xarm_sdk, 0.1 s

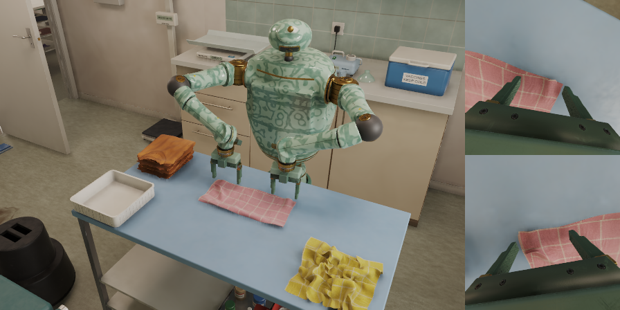R 424 -109 36, -1 0 -100, -9 100 0, 101. L 406 145 36, 0 0 -100, -13 99 0, 83. Base. Camera 1613 611 1001, -74 -43 -52, -49 87 -2
right.set_servo_cartesian([424.1, -109.1, 35.9, -179.9, -0.3, -174.7])
right.set_gripper_position(784)
left.set_servo_cartesian([406.4, 145.5, 35.7, 179.9, -0.1, -172.3])
left.set_gripper_position(644)
base.move(0.0, 0.0, 0.0)

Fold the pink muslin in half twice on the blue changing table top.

right.set_servo_cartesian([423.2, -108.6, 50.5, -179.9, -0.3, -182.2])
right.set_gripper_position(753)
left.set_servo_cartesian([408.2, 145.1, 50.2, 179.9, -0.2, -164.8])
base.move(-0.1, 0.0, 0.0)
